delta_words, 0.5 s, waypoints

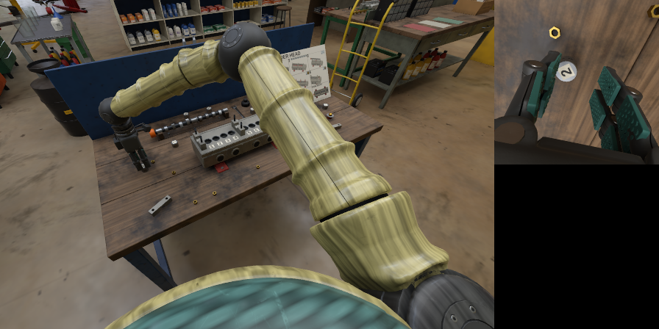R -427 604 588, 0 100 1, 52 1 -85, 47. Base. Camera 671, 0 73 68, 100 0 0

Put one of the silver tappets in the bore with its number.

R left 8 down 2 away 8 cw 1
